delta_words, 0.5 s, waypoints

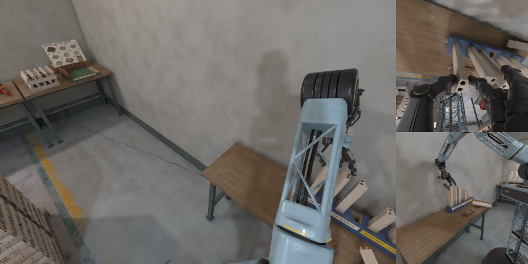R 663 706 601, 0 95 -31, 86 -16 -48, 20, tips 0 -23 175, 30 94 176, 0 21 178, -30 95 176. Base. Camera 1020, 0 64 77, 100 0 0

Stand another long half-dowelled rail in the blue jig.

R left 1 down 24 tipnear 5 ccw 2 tipright 8 close 13t500500500m500500499r500500500 B500500500
